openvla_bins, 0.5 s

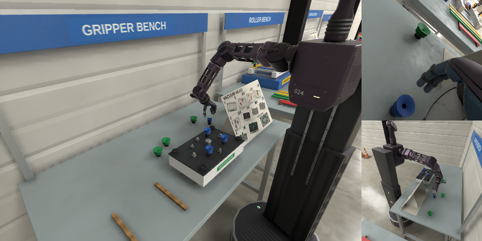R 183 -42 1248, 3 88 47, 82 -29 50, 53, tips 13 7 104, 20 72 105, 5 72 105, -8 34 55, -18 33 50. Base. Camera 635, -3 -88 -47

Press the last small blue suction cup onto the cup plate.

130 130 131 128 136 132 168 128 128 128 128 128 128 128 128 128 128 128 128 128 128 128 128 128 128
